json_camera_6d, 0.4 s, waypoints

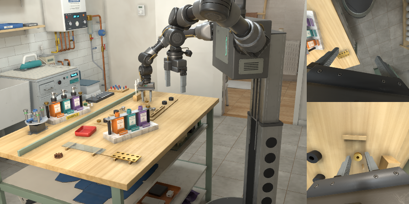R -45 -16 2304, 3 95 30, -99 -1 14, 42. L 94 -66 1433, 3 95 30, 48 25 -84, 110. Base. Camera 709, -3 -95 -30
{"right": {"position": [-0.045, -0.016, 2.304], "rotation": [-0.134, 0.305, -0.943, -0.990, -0.009, 0.138], "gripper": 0.042}, "left": {"position": [0.094, -0.066, 1.433], "rotation": [0.878, -0.169, 0.448, 0.478, 0.251, -0.842], "gripper": 0.110}, "base": [0.000, 0.000, 0.000]}

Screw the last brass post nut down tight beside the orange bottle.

{"right": {"position": [-0.045, -0.010, 2.306], "rotation": [-0.136, 0.302, -0.944, -0.990, -0.013, 0.138], "gripper": 0.002}, "left": {"position": [0.094, -0.066, 1.433], "rotation": [0.878, -0.169, 0.448, 0.478, 0.252, -0.842], "gripper": 0.110}, "base": [0.000, 0.000, 0.000]}
